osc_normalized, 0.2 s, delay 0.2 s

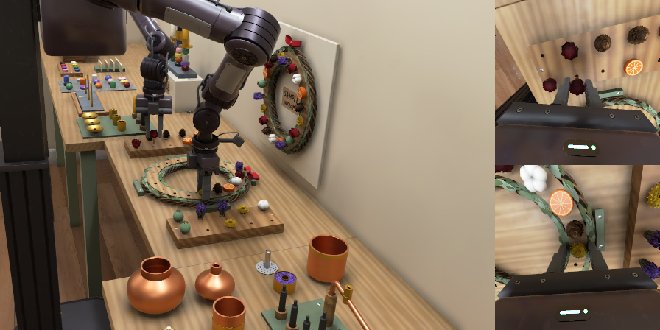R 322 -117 36, 0 0 -100, -5 -100 0, 39. L 270 247 70, 0 0 -100, 96 -27 0, 26. Base. Camera -73 -1307 664, 37 84 -40, 93 -37 7

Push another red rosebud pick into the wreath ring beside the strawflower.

[-0.003, -0.001, 0.001, 0.000, 0.000, 0.000, 0.22, 0.009, -0.268, 0.067, 0.003, 0.006, 0.151, 1.00, 0.000, 0.000, 0.000]
